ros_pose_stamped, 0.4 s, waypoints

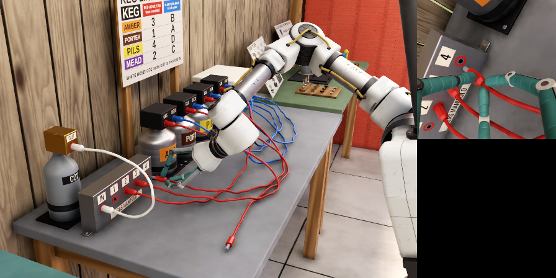R 708 54 59, 76 4 -65, -65 -3 -76, 13, tips 0 -23 200, 8 0 195, -8 0 195. Base. Camera 35 956 643, 48 -80 -37, -86 -52 0
pose: {position: {x: 0.7083, y: 0.0538, z: 0.0585}, orientation: {x: -0.659, y: 0.626, z: -0.287, w: 0.303}}
gripper: {position: 0.0129}
thumb: {thumb_x: 0.0000, thumb_y: -0.0231, thumb_z: 0.1997}
index: {index_x: 0.0077, index_y: -0.0001, index_z: 0.1950}
middle: {middle_x: -0.0077, middle_y: 0.0002, middle_z: 0.1952}
base: {forward: 0.0000, left: 0.0000, turn_left: 0.000}

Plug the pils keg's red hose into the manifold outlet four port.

pose: {position: {x: 0.7215, y: 0.0554, z: 0.0592}, orientation: {x: -0.646, y: 0.644, z: -0.289, w: 0.292}}
gripper: {position: 0.0122}
thumb: {thumb_x: 0.0000, thumb_y: -0.0217, thumb_z: 0.1994}
index: {index_x: -0.0074, index_y: -0.0040, index_z: 0.1892}
middle: {middle_x: 0.0071, middle_y: -0.0030, middle_z: 0.1897}
base: {forward: 0.0000, left: 0.0001, turn_left: 0.000}
